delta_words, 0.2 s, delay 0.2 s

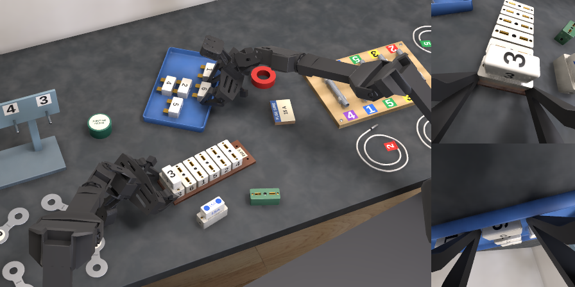R 15 1288 1211, -63 76 15, -22 1 -98, 66. L -72 1290 919, 58 72 39, 56 0 -83, 65. Camera 1309, 2 78 63, 100 -3 0

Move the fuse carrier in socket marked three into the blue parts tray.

R right 7 up 78 near 30 tipnear 11 cw 10 tipleft 3 L close 6
